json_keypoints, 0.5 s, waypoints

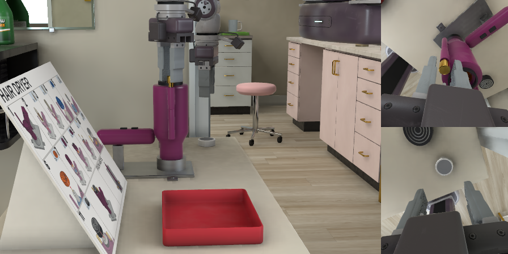R 356 -267 152, 0 0 -100, -26 -97 0, 62. L 463 38 228, 1 0 -100, 62 -78 1, 26. Base. Camera 499 1253 361, -6 -98 -20, -100 7 0
{"right": {"points": [355.8, -267.5, 272.0, 366.8, -227.7, 152.1, 345.3, -306.9, 151.9]}, "left": {"points": [461.8, 39.0, 347.7, 476.9, 20.3, 227.8, 448.2, 56.6, 227.5]}, "base": [0.0, 0.0, 0.000]}

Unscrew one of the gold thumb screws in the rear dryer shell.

{"right": {"points": [355.9, -267.5, 272.1, 366.7, -227.6, 152.2, 345.2, -306.8, 151.9]}, "left": {"points": [461.8, 38.2, 347.0, 453.2, 17.0, 226.9, 472.5, 59.1, 227.0]}, "base": [-0.1, 0.1, 0.000]}
